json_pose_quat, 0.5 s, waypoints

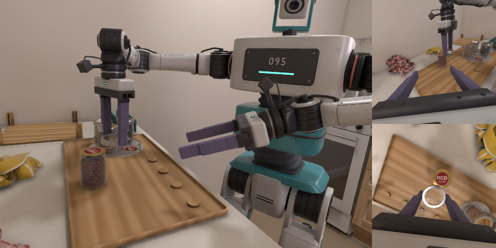R 465 -320 139, 0 0 -100, -8 -100 0, 71. L 436 -80 175, 47 -81 -34, -86 -50 0, 104. Base. Camera 854 227 348, -77 -59 -24, -62 79 6
{"right": {"position": [0.465, -0.320, 0.139], "rotation": [0.002, -0.999, 0.041, 0.002], "gripper": 0.071}, "left": {"position": [0.436, -0.080, 0.175], "rotation": [0.286, 0.711, -0.408, 0.497], "gripper": 0.104}, "base": [0.000, 0.000, 0.000]}

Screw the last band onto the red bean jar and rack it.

{"right": {"position": [0.518, -0.344, 0.132], "rotation": [-0.004, -1.000, 0.008, 0.001], "gripper": 0.055}}
